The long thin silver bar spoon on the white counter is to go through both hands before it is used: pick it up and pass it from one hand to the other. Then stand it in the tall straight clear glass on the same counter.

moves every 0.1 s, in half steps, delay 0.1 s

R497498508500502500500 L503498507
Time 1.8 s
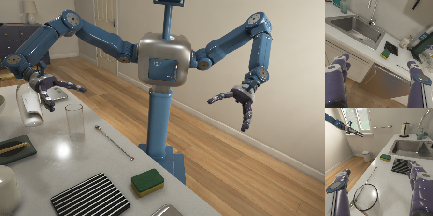C528 R424584421589529465462503407126t500425646i512574647m488574647e395532517 L566584414439539431421462549126t500575645i512426647m488426647e618516525

R488492507 L511494504
R494480507e525502452 L507482506e466482456
R497466508e527486451 L505468507e467466453
R497456508e525476452 L507456506e468456455
R497448508e526472454 L507448506e466452460
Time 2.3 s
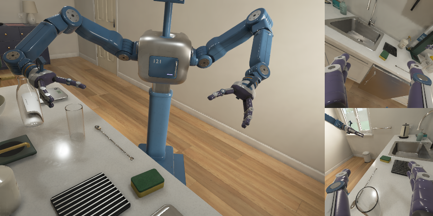C528 R423579421588530464461504408126t500425646i512574647m488574647e395529517 L566580414439539431421462548126t500575645i512426647m488426647e617512525

R497446508e526472454 L507448506e466452460
R498454510e525476452 L508456508e466456456
R499456507e525476452 L507456506e466456456
R499458507e527478451 L507456506e465456454
R497462508e526480450 L507460506e465458454
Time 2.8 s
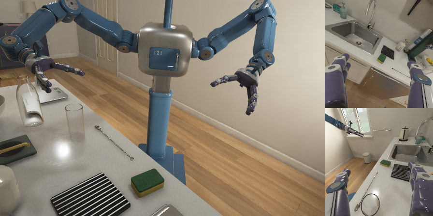C528 R423566421588530464461504408126t500425646i512574647m488574647e395517518 L566567414439539431421462548126t500575645i512426647m488426647e618501526

R495460509e526478450 L505460507e464456452
R495458509e526478450 L506458508e464456452
R497456508e526476450 L508456508e465454454
R498464510e525480448 L508466508e465458450
R498478510e527490447 L507480506e464468446
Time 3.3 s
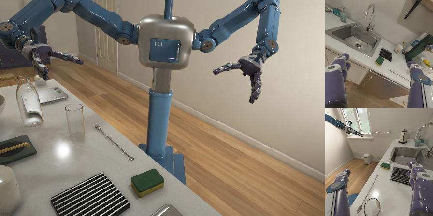C528 R423556421588530464461504408126t500425646i512574647m488574647e394506518 L566556414439539431421462548126t500575645i512426647m488426647e618490526

R497492508
hold
hold
hold
hold
hold
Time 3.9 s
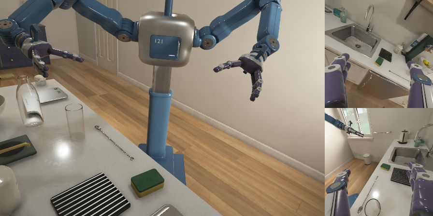C528 R423554421588530464461504408126t500425646i512574647m488574647e394502518 L566555414439539431421462548126t500575645i512426647m488426647e618486525

hold
hold
hold
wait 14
R509496507503502503500t500510500i500490500m500490500
R525494507507502506500t500512500i500488500m500488500
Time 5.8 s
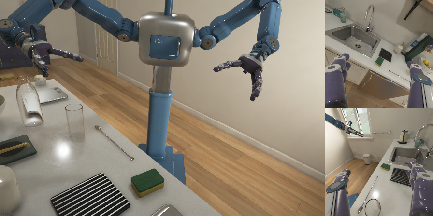C528 R423554421588530464461504408126t500425646i512574647m488574647e394502518 L566554414439539431421462548126t500575645i512426647m488426647e618486525

R545496504514504512500t500511500i500489500m500489500
R563498504518506516500t500508499i500490499m500490499
R574504505520508522500t500507500i500489500m500489500
R576512509522510525500t500506500i500489500m500489500
R565522514523512527500t500506500i500488500m500488500
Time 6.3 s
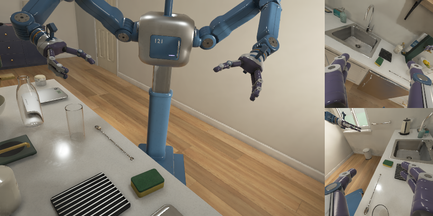C528 R437555420583545466457510410099t500441646i512556647m488556647e401493518 L566554414439539431421462548126t500575645i512426647m488426647e618486525

R552532515522512530500t500507500i500489497m500489497
R540542518522512530500t500507499i500489492m500489492
R531546517521512528500t500508500i500488486m500488486
R522552517519512529500t500509498i500488487m500488487
R516558517518512532500t500509494i500489491m500489491
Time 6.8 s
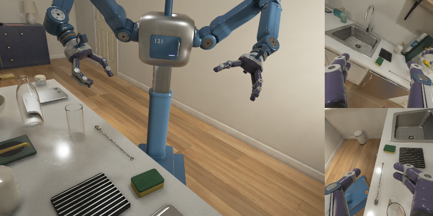C528 R451566423563572470444515418070t500450645i512538640m488538640e417482516 L566554414439539431421462548126t500575645i512426647m488426647e618486525

R511564515518512532500t500509490i500489496m500489496
R507570517518512532500t500511487i500491499m500491499
R504578515518510532500t500511489
R503584516518508532500t500509493i500495500m500495500
R503590516518508532500t500507498i500495500m500495500
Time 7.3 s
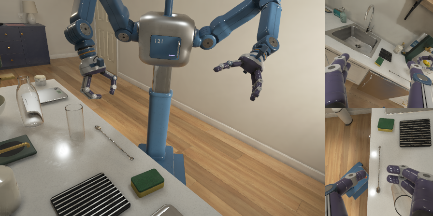C528 R454586427536591479433510427039t500467632i512523631m488523631e434480507 L566554414439539431421462548126t500575645i512426647m488426647e618486526

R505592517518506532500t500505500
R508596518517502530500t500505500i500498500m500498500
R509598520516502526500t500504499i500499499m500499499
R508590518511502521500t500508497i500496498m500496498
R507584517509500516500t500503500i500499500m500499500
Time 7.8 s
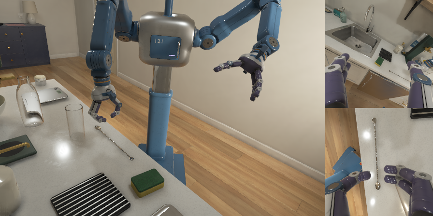C528 R455613431508600495428503431025t500476629i512518631m488518631e452492493 L566554414439539431421462548126t500575645i512426647m488426647e618486526

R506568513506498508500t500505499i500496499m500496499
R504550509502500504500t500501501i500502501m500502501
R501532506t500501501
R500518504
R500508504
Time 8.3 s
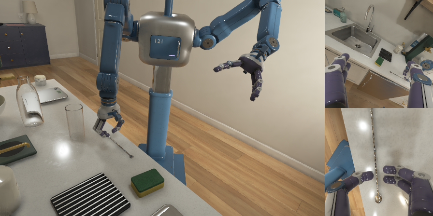C528 R456630433500600500427500431019t500481629i512517630m488517630e457505486 L566554414439539431421462548126t500575645i512426647m488426647e618486526

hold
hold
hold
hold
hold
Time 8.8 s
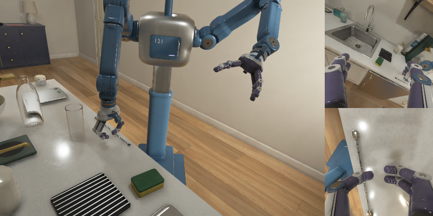C528 R456632433500600500427500431020t500481629i512518630m488518630e457506485 L566554414439539431421462548126t500575645i512426647m488426647e618486526

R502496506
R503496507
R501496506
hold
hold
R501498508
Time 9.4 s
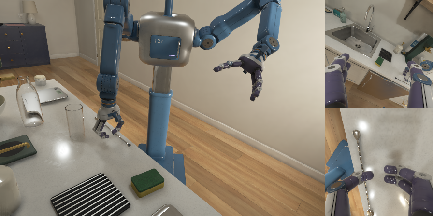C528 R456631434500600500427500431020t500481629i512518630m488518630e457505485 L566554414439539431421462548126t500575645i512426647m488426647e618486526

R501498517
R500498526500498500500
R500500535
R497500545
R497500549
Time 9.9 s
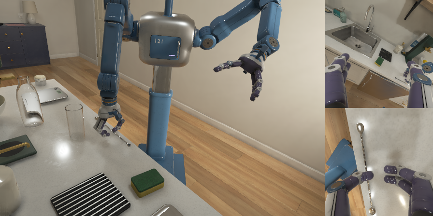C528 R456631438500600500428500431020t500481629i512518630m488518630e457503486 L566554414439539431421462548126t500575645i512426647m488426647e618486526

R498498546
R499498539
R501500528500498500500
R502500519
R501498513
